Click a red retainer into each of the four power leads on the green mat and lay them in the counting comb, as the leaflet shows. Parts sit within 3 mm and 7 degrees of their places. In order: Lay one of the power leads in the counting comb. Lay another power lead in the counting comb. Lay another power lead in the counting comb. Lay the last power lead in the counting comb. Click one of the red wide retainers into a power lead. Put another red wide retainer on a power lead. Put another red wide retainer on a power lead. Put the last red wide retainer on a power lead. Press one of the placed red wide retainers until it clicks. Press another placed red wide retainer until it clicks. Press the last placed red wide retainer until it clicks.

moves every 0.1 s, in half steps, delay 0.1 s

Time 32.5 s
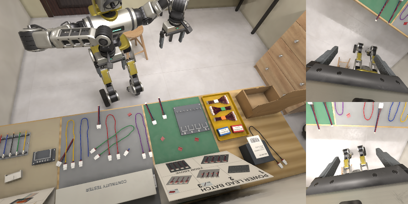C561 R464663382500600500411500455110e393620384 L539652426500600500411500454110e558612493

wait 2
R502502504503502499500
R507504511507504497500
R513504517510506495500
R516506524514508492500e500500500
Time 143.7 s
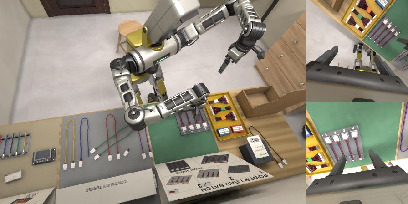C561 R564692342500600500402500478070e498652316 L611652391500600500420500439110e618612461

done
